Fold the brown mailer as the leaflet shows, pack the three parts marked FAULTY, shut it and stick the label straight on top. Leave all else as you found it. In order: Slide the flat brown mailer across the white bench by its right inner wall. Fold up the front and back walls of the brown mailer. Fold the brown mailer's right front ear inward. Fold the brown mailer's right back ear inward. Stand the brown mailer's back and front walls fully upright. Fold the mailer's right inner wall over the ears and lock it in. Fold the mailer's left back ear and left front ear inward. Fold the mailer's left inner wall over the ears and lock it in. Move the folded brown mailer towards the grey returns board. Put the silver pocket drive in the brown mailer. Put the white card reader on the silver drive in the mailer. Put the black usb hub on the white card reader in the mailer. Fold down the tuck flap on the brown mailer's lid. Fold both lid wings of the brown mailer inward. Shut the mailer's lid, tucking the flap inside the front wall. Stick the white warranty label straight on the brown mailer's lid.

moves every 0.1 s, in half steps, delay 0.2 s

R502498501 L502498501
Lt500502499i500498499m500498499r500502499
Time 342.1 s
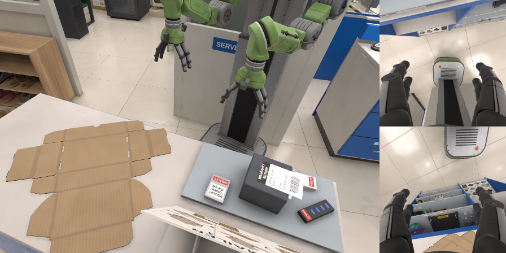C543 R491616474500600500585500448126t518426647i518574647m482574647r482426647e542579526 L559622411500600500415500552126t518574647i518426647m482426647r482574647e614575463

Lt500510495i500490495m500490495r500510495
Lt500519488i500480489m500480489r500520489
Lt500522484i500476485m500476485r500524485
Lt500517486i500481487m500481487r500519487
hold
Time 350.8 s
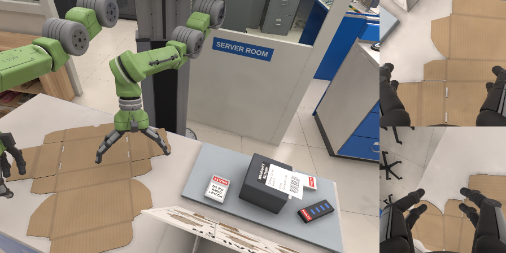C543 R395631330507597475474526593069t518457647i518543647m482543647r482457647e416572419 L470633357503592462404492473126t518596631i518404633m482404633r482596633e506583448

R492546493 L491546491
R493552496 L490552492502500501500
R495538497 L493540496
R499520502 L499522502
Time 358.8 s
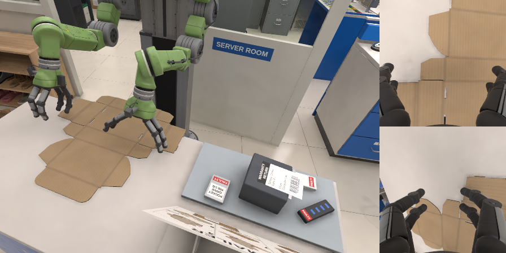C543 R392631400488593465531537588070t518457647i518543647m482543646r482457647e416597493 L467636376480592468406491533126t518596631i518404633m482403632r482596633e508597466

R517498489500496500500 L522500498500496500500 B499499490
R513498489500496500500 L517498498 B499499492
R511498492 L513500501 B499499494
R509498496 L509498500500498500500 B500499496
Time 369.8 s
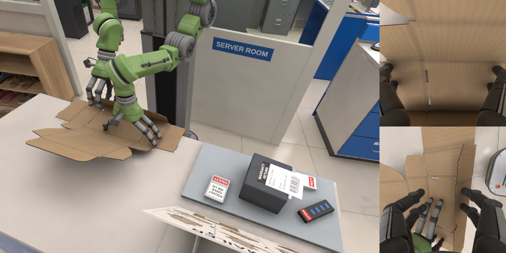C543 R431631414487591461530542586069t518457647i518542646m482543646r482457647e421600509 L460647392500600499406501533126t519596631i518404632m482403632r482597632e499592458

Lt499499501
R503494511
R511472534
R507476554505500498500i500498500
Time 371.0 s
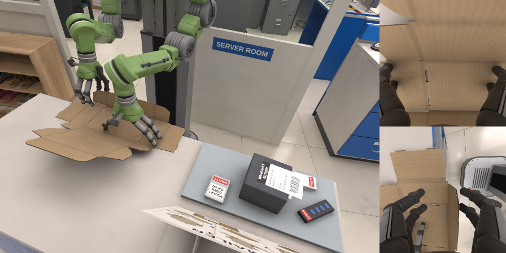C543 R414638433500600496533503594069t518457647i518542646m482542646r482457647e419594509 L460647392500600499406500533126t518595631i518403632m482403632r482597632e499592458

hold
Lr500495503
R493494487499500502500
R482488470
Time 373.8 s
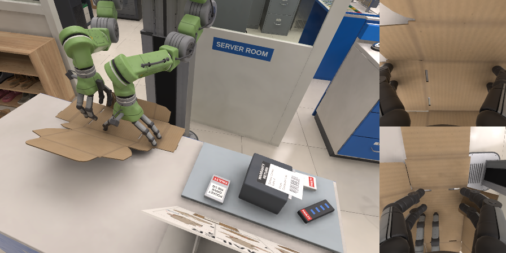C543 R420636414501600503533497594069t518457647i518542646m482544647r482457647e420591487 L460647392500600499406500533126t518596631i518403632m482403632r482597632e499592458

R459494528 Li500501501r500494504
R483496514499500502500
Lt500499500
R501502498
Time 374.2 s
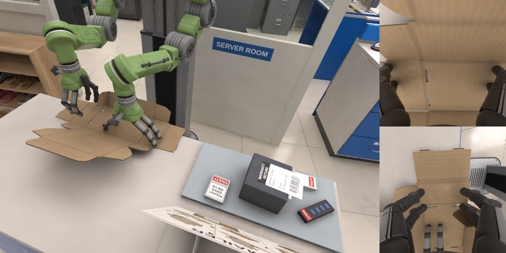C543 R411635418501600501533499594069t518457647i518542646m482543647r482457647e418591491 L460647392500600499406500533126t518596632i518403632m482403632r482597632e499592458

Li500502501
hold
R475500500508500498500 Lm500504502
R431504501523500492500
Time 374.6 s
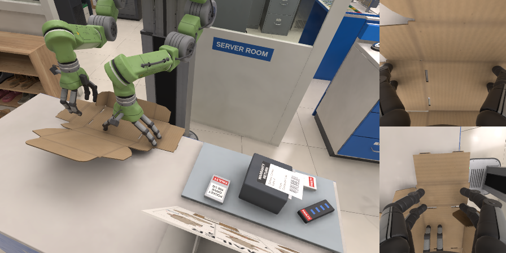C543 R411635418500600501533499594069t518457647i518542646m482543647r482457647e418591491 L460647392500600499406500533126t518596631i518403632m482403632r482597632e499592458

R411510483532500488500e459442418 Lr500493504e500508504
R426520452532500488500e453434390 Le500510504
R453524433527500492500e459438379
R499514444516500495500e483462415
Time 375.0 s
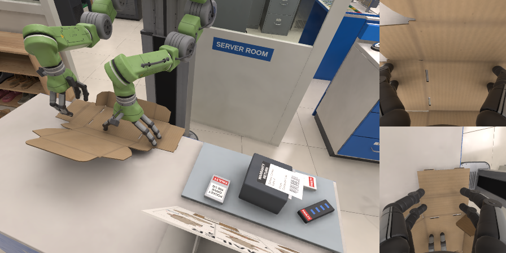C543 R397637414508598520532478592069t518457647i518542646m482543647r482457647e410581475 L460646392500600499406501533126t519596631i518404632m482404633r482597632e499592458

R539500467e509486464 Lm500502501r500493504
R548482497494500503500
R536466518485500506500
R532464529483500506500 Lt500498501
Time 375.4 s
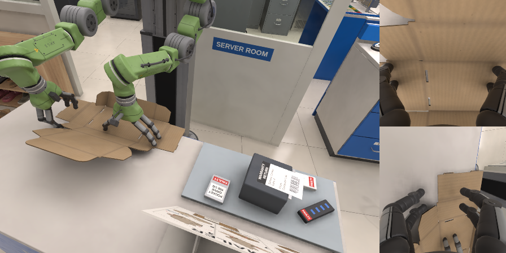C543 R400638407509596527532472590069t518457647i518542646m482543647r482457647e410576466 L460647392500600499406501533126t518596631i518404632m482404632r482597632e499593458

R539468528481500505500
R547474522484500505500e515512536 Lr500493504e500496504
R554482514485500506500e524514543
R558492502r500501500 Lt499499501
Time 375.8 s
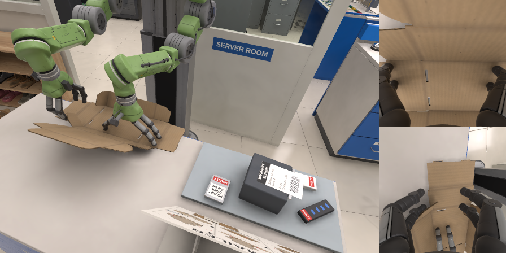C543 R408631412505599514533485593069t518457647i518542646m482543647r482456647e415579478 L460646392500600499406501533126t518595631i518404632m482404632r482596632e499592458

R559502492 Lt499499502
R553510479
R547520473r500502500 Lm500502501
R538528468 Lt500499501
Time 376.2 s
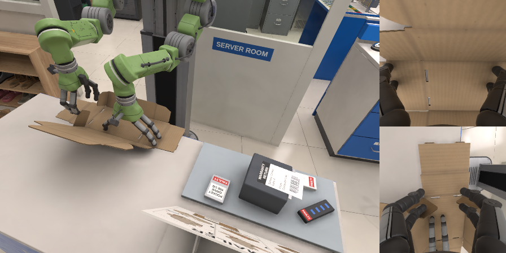C543 R418630411503599510534489594069t518457647i518542646m482543647r482456647e419581480 L460646392500600499406500533126t518596631i518404632m482404632r482596632e499592458

R527534467
R514526478
R505512491r500499500
R499502497 Lt501499501
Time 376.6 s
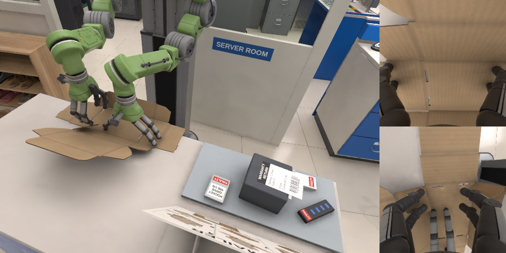C543 R425637404503599511533489594069t518457647i518542646m482543647r482458647e421583474 L460646392500600499406500533126t518596632i518404632m482404632r482596632e499592458

R499502497 Li500501500
Rr500498500
R498500504 Lt500499500m500501501
R480478523
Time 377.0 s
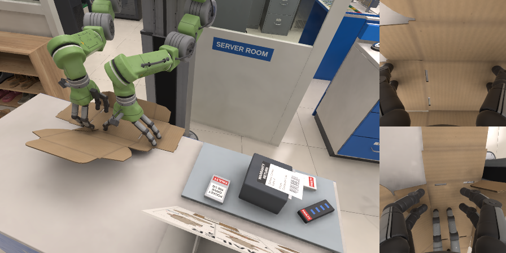C543 R425637404503599510533489594069t518457647i518542646m482543647r482459647e421583474 L460646392500600499406500534126t519596632i518404632m482404632r482596632e499592458

R458456543r500498500
R432460545 Li500499500
R422478534503500499500
R442494518r500501500
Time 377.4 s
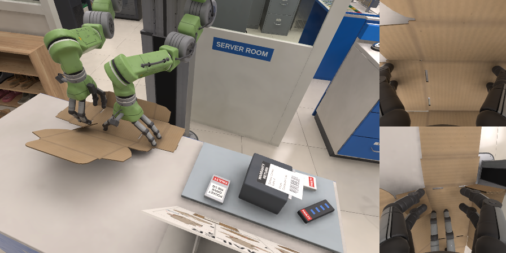C543 R420632409503599510533490594069t518457647i518542646m482543647r482457647e418581480 L460646392500600499406500534126t518596631i518404632m482403632r482596632e499592458

Rr500501500 Li500501501m500503502
Li500502501
R503498499
Li500502501
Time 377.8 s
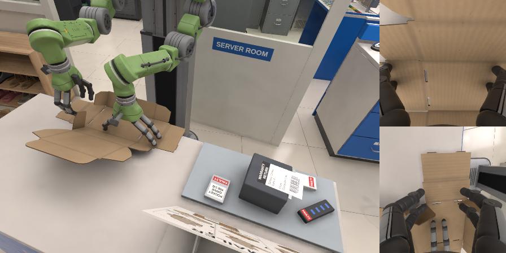C543 R410630413504599511533488594069t518457647i518542646m482543647r482457647e416580481 L460647392500600499406500534126t518595631i518402632m482403632r482596633e499592458

Li500502501r500494503
Lm500503502
R499478502500504500500t500506500i500494500m500495500r500506500 Lr500495503
R497438501502512501500t500511500i500489500m500489500r500511500 Lm500504502
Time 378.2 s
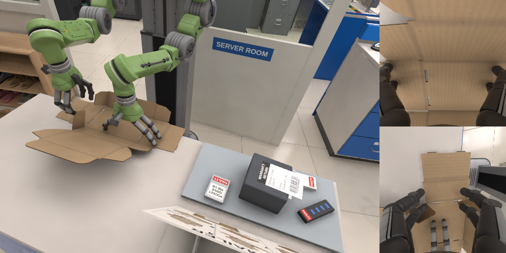C543 R410630413504599511533488594069t518457647i518542646m482543647r482457647e416580481 L460647392500600499406500534126t518596631i518403632m482403632r482596632e499592458

R497424494505528503500t500512500i500488500m500488500r500512500
R500450479511548506500t500503500i500498500m500497500r500503500
R503480470512560507500t500510498i500486497m500486497r500514497
R503494465514564508500t500503500i500498500m500497500r500502500
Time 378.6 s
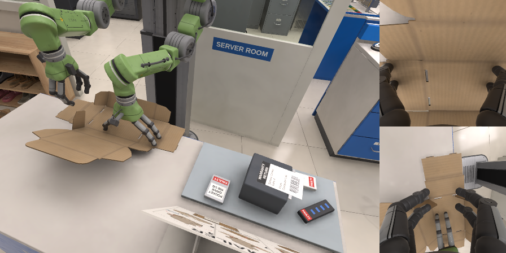C543 R410619411504599514551486585048t518468647i518532646m482533647r482468647e416572477 L460646392500600499406501534126t518596631i518404632m482404633r482597632e499592458

R500498466514564508500t500506499i500492499m500491499r500509499
R502498467511564509500t500517495i500478493m500477492r500523493 Lr500494504
R502498467511564509500t500499501i500501501m500501501r500499501 Lm500502502
R503498465511564509500t500494502m500508502
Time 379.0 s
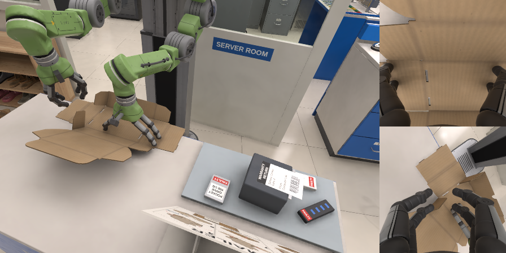C543 R410618404507598521584483551026t518478645i518520644m482520644r482480644e415569466 L460647392500600499406501534126t518596631i518404632m482404633r482597632e499592458

R503498465511564506500 Lm500502501
R502498467510564508500
R503506470511562509500
R505518475510560508500 Lt500499501
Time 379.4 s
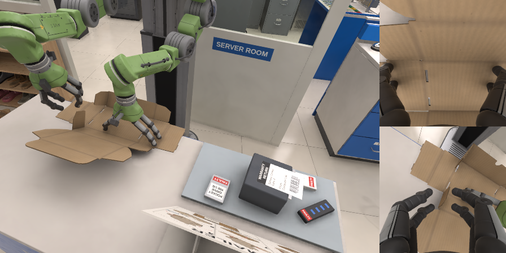C543 R411617396513596526599487501039t518473647i518527646m482527646r482473647e413565457 L460647392500600499406501534126t518596631i518404632m482404632r482597632e499592458

R508534486507546504500
R510550503504524502500
R510556515
R509554516
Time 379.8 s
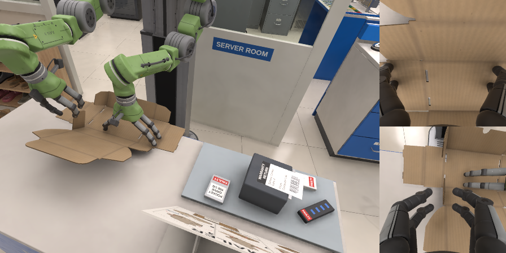C543 R413624394517595527596490474039t518472647i518527647m482528646r482473647e412571453 L460647392500600499406501534126t518596631i518404632m482404632r482597632e499592458

R508538511 Lr500493504
hold
Li500500501m500501501
R500498500 Li500500501r500493504
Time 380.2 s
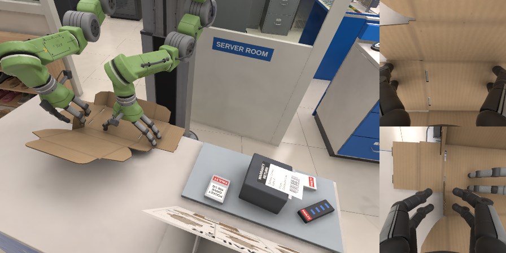C543 R414632396517595526596490474039t518472647i518527647m482528646r482473647e413578456 L460647392500600499406501534126t518596631i518404632m482404632r482597632e499592458

Li500501500
Lt500499501r500493504
R502500501501502503500t500503500i500497500m500498500r500503500
R508500498504508514500t500505500i500495500m500495500r500505500 Lm500503502r500494504
R514500496508514523500t500505500r500505500e520480488 Le498506504
R509498496505512519500t500505500i500495500m500496500r500505500e516480491
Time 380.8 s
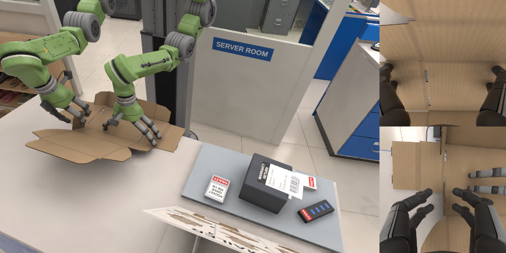C543 R414632396514595527596494472034t518475647i518525647m482526646r482475647e414578456 L460646392500600499406500534126t518596632i518404632m482403632r482596632e499592458

R504498500502506508500t500505500i500495500m500496500r500505500
Rt500505500i500495500m500496500r500505500
Rt500505500i500495500m500496500r500505500
Rt500505500i500495500m500496500r500505500
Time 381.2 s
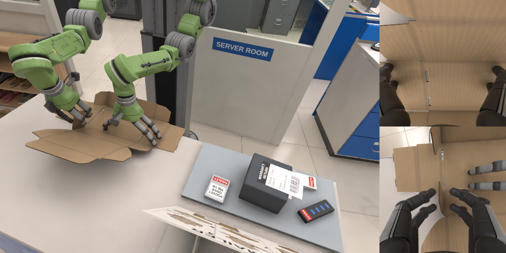C543 R416632396507595529594503466023t518481647i518520647m482521646r482480647e416575454 L460647392500600499406501534126t518596631i518404633m482404632r482597632e499592458

Rt500505500i500495500m500496500r500505500
Rt500505500i500495500m500496500r500506500 Lt500498501
R500500500t500505500i500495500m500496500r500506500
Rt500505500i500495500m500496500r500506500 Li500499500
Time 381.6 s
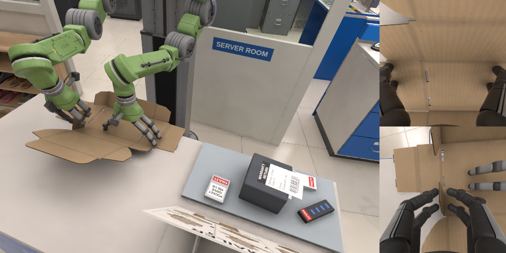C543 R415632396507595529594503466011t518487647i518514647m482517646r482486647e416575454 L460647392500600499406501534126t518596631i518404633m482404632r482597632e499592458

Rt500505500i500495500m500496500r500506500 Lr500492505
Rt500505500i500495500m500496500r500506500
Rt500501500i500499500m500495500
Rm500495500r500501499 Li500501500
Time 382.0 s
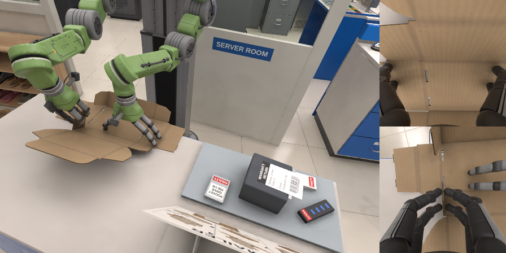C543 R415632396507595529594503466001t518493647i518509647m482512646r482492647e416575454 L460647392500600499406500534126t518596631i518403632m482403632r482597632e499592458

Rt500499499m500498500
Rt500507497i500490496m500494497r500510496 Lm500503502
Rt500513495i500484493m500487494r500518492 Li500501501
Rt500516492i500479489m500482490r500523488
Rt500515493
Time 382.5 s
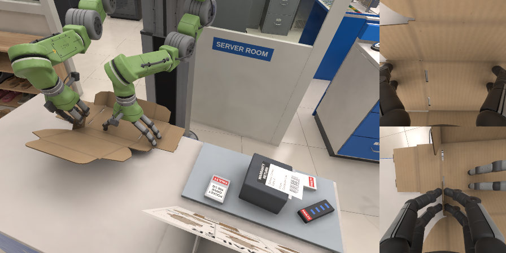C543 R415632396507595529594503466000t518494647i518508647m482509646r482494647e416575454 L460647392500600499406500534126t518596631i518403632m482403632r482596632e499592458

Rt500514493i500479489r500521489 L509510505t500502498i500498499m500499500r500497503
Rm500482491 L528476507500496496500t500505496i500495497m500496498r500500501
L546438507504490497500t500506495i500494496m500495497r500501500
L548426504510474503500t500504497i500497497m500496497r500503498
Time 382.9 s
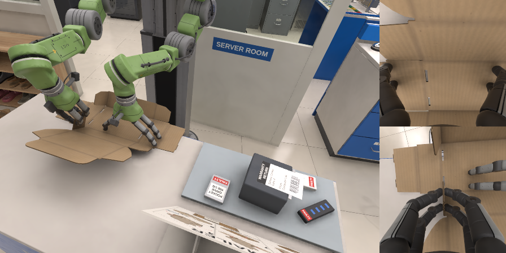C543 R415632396508595529594503466000t518495646i518508647m482509646r482495647e416575454 L461646392501600500406501533126t518597630i518401631m482402632r482598632e500592459

L543442505518460508500t500501499i500500499r500505496
L537466504524450511500
L531478501524448511500i500498499
L527486501524448511500i500497498
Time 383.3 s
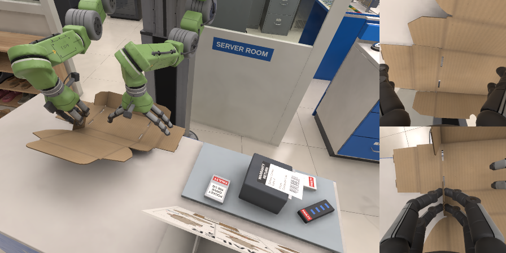C543 R416632396507595529594503466000t518495646i518508647m482509646r482495647e416575454 L470634393496600508401495512126t518601627i518400630m482398629r482600630e503586457

R500500504497500501500 L526486503524450511500r500501499
R505498516478500506500 L528488504524450511500
R510498528458500514500 L529488505524448511500
R511498538448500519500 L528486507523448513500
